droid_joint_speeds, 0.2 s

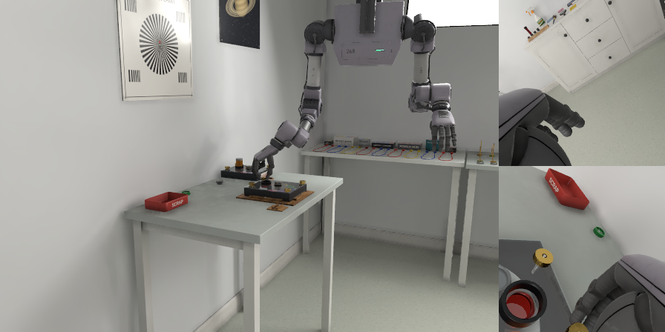R joints -15 4 87 -34 -60 79, 337 -388 60, -1 -1 -100, 45 -89 0, 16, tips 15 31 124, 22 62 125, 5 62 125, -12 42 56, -28 39 51. L joints -30 3 133 1 -66 3, 310 281 215, 0 0 -100, -100 0 0, 96, tips 15 12 123, 26 -105 124, 5 -107 125, -16 -106 122, -40 -102 103. Torso joints 677. Base. Camera 1988 87 434, -93 -30 -19, -31 95 0

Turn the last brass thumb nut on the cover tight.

[0.60, -0.17, -0.52, -0.07, -1.34, 1.65, 0.98, 0.000, 0.000, 0.000, 0.000, 0.000, 0.000, 0.000, 0.000, 0.000, 0.000, 0.000, 0.000, 0.000, 0.000, 0.000, 0.00, 0.00, 0.00, 0.00, 0.00, 0.00, 0.00, 0.000, 0.000, 0.000, 0.000, 0.000, 0.000, 0.000, 0.000, 0.000, 0.000, 0.000, 0.000, 0.000, 0.000, 0.000, 0.000, 0.000, 0.000, 0.00]
